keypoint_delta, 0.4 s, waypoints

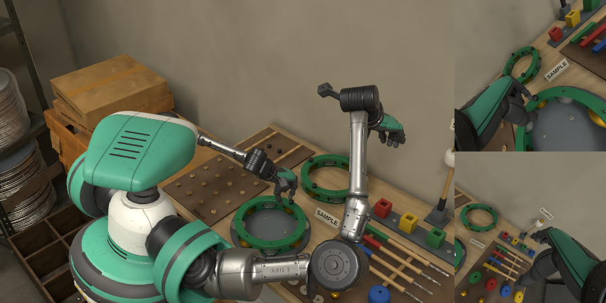R 301 690 896, 0 100 0, 74 0 67, 96, tips 15 -12 123, 21 106 124, 4 106 125, -13 107 122, -28 104 102. L 120 1024 1103, 0 100 0, -80 0 -60, 13, tips 15 -27 125, 15 -67 126, 7 -43 74, -10 -40 66, -21 -39 60. Base. Camera 1107, -4 60 80, 100 6 0

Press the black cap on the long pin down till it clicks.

R500500500 L500513501495499497503499502t500499500i499501500m500500500l499500500 B500500500
